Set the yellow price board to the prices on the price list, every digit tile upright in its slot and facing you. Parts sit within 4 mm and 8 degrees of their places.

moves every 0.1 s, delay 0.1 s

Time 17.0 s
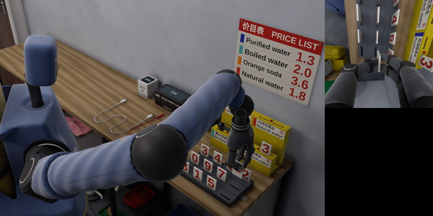C533 R565716499510599509570487570000t500489676i515510678m485510677e493620404

R518488547e519492544
R519498550e523497546
R521499550e522500547
R523499548501501499500e521502546
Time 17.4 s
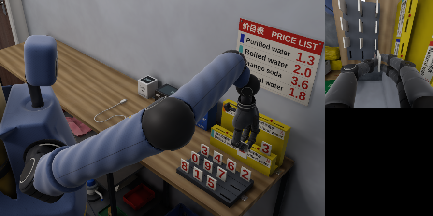C533 R572710517509599508570488570000t500489676i515510678m485510677e499615422

R524500543e519505543
R522501532e516506535
R518504521e513508524
R510504510e509507511
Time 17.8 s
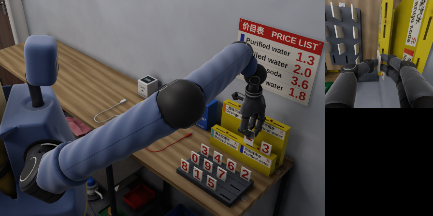C533 R582711534509599508571488569000t500489676i515510678m485510677e506616441

R503504504e506506502
R499503501e504505499
R498502501e503504499
R498501501
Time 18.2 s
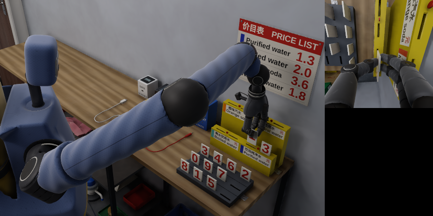C533 R585713537509599508571488569000t500489676i515510678m485510677e508617444

R499500501
hold
hold
hold
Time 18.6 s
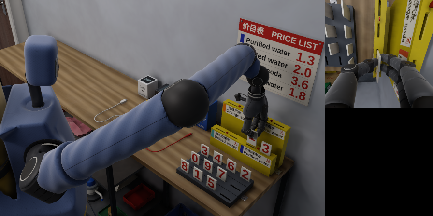C533 R585713537510599509571487569000t500489676i515510678m485510677e508618443

R499501501
R499504501501501501500
R499506501
R500507501
R499508501500500499500
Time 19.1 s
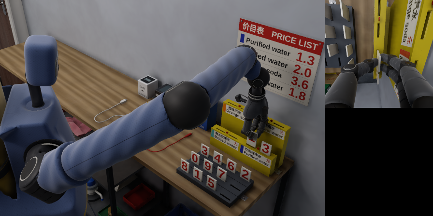C533 R586715537509599509572487569000t500489676i515510678m485510677e509619443

R498508501501500499500
R498508501501500499500
R499509500
hold
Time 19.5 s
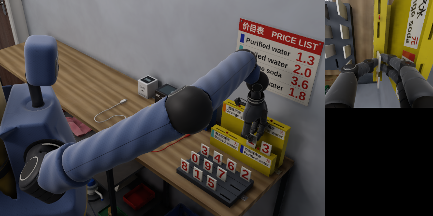C533 R585719537510599510571486569000t500489676i515510678m485510677e511621441

hold
R499499501
hold
Rt500519491i500484493m500485494
R499499501501500499500t500506497i500494498m500495498
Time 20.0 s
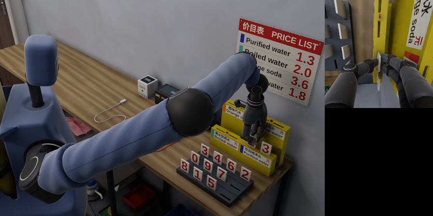C533 R586721537510599510571486569000t500489676i515510678m485510677e511622441

R499499501501500498500t500499500i500501500m500501500
R499500500502500498500t500498500i500502500m500502500
R498499500502500498500t500497500i500503500m500503500
R498497500503500497500t500496500i500504500m500504500
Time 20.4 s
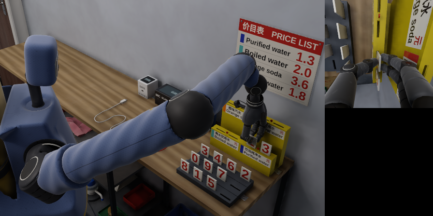C533 R586721537512599512571483568003t500487676i515512678m485513678e511623438

R498492501503500497500t500490500i500510500m500509500
R498482500t500492500i500508500m500507500e494494495
R496473500m500505500e491488500
R484468500e488486496
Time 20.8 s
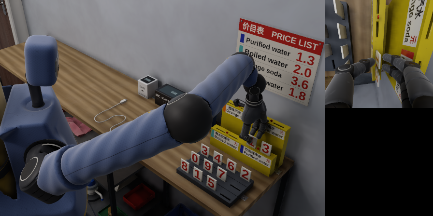C533 R586716537515598515571479568020t500478676i515520678m485520678e510622434

R470471498m500501500e485487489
R457484497499500500500e486491483
R449499496498500501500e489496481
R446508497498499502500e492499482
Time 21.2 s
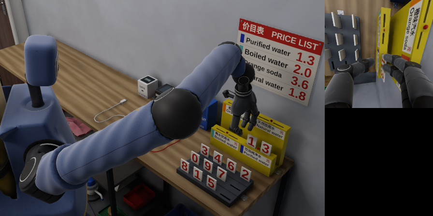C533 R572708535515598515571479568022t500477676i515521678m485521678e503616430

R446510497498499502500e493500483
R446510497498500502500e493500484
R445512497498500502500e494501486
R447515497498499503500e497503487
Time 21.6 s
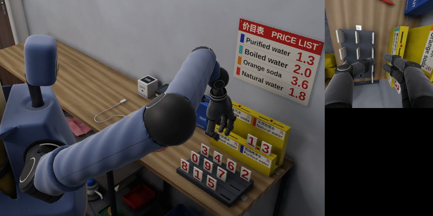C533 R550712534514598512571481568022t500477676i515521678m485521678e499615423

R450520497498499503500e500506490
R462528498e506510495
R474534499498500502500e511513499
R487530500498500503500e513512503
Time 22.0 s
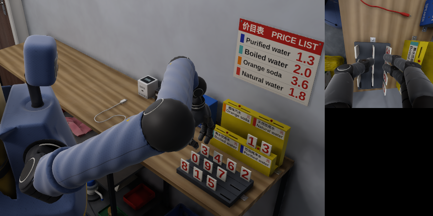C533 R532722532512599510570484569022t500477676i515521678m485521678e498616419

R495521501
R498509501
hold
R499499501
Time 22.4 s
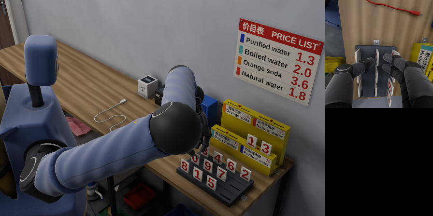C533 R530730532510599509571487569022t500477676i515521678m485521678e502620420

hold
hold
hold
R498507501499499500500t500504500i500494500m500495500
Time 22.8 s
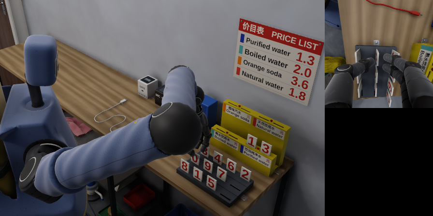C533 R530730532509599509571487569022t500477676i515521678m485521678e502620420

R498514501
R498516501t500504500
R499511501t500504500i500494499m500495500
R498506501t500504500i500494499m500495500
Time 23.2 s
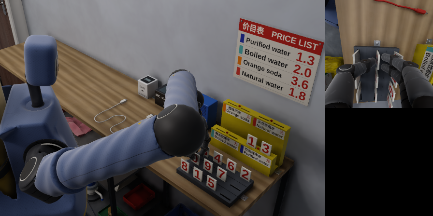C533 R530736532509599508570488570013t500481676i515516678m485517678e504622421

R498502501500500500500t500504500i500495500m500495500
Rt500504500i500496500m500495500
Rt500504500i500496500m500495500
Rt500499500i500500499m500495500
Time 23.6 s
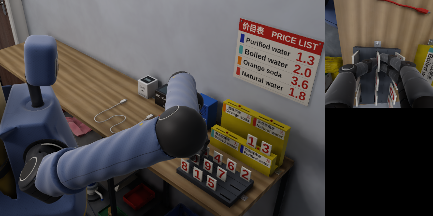C533 R530737532509599508570488570003t500485676i515510678m485511678e505623422

Rt500508496i500493497m500494497
R499498501t500518491i500486493m500487493
R499494501t500526486i500480491m500482490
R499484501t500525487m500483491e493493497
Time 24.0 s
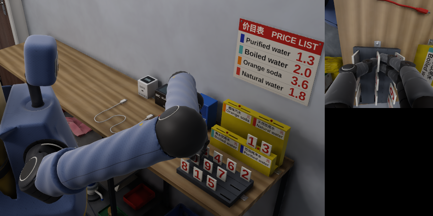C533 R530736532509599508570488570000t500487675i515509677m485509677e505623422

R499472501e488487496
R499459501e484483496
R502452502t500523488e482482498
R513453506e486483504
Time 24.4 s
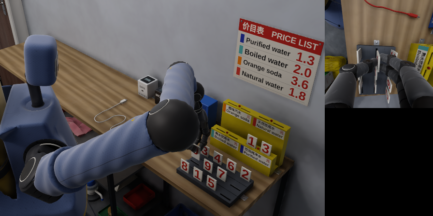C533 R530724532509599509570487570000t500487675i515509677m485509677e501618421

R525460510e493486513
R538475515e504493521
R546490518500501500500e512500527
R549498521e516504530
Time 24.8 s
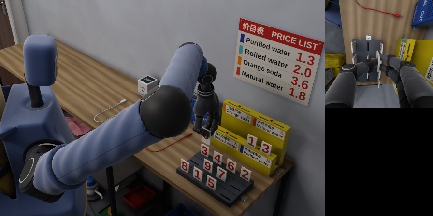C533 R542710537509599508570488570000t500487675i515509677m485509677e497612426

R549499522e517505533
R545500524e516506535
R541501526e516506535
R531503524501501499500e514507530
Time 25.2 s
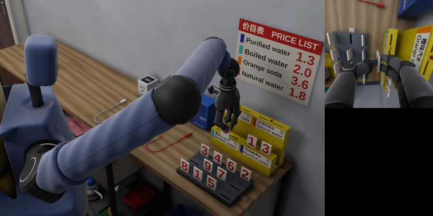C533 R562710546508599508571489570000t500487675i515508677m485509677e503613440

R521504519
R510506511
R503505504
R499504501
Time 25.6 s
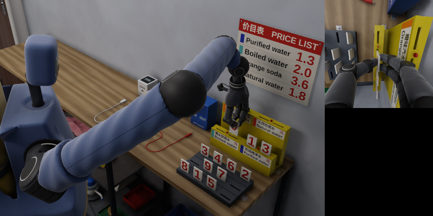C533 R570712552508599509571488569000t500487675i515508677m485509677e507615450

R498502500500500499500
R498501501
R499500501
hold
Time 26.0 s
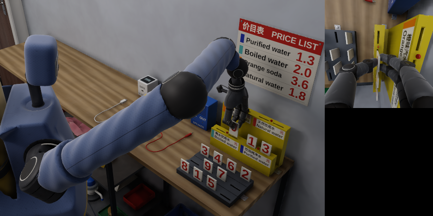C533 R570714552509599509571487569000t500487675i515508677m485509677e508616449

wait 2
R500501502
R500503504501499500500
R500504503
R499503501
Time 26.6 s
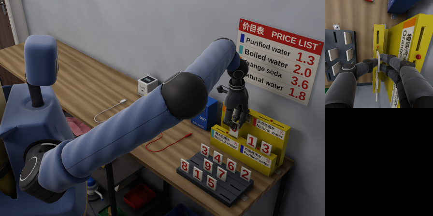C533 R571714553509599510571487569000t500487675i515508677m485509677e509616449

R499502501
R499503502
R499505501
R498508501500500499500
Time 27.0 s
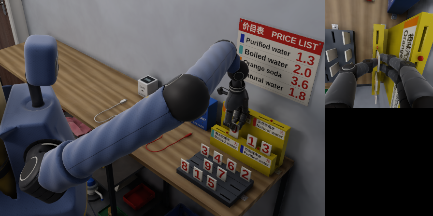C533 R571716553509599510571487570000t500487675i515508677m485509677e509617449

R499509501
R499509501501500499500
hold
hold
